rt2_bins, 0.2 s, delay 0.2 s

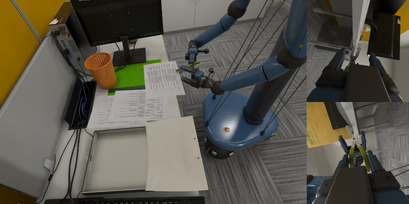R 365 -10 742, 7 100 -1, -4 -1 -100, 60. L 414 69 754, 82 -56 -5, 4 -3 100, 76. Base. Camera 402 849 1436, 18 -62 -76, -98 -14 -11

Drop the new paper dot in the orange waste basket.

0 128 128 128 128 128 128 96 127 128 128 128 128 128 49 128 128 128
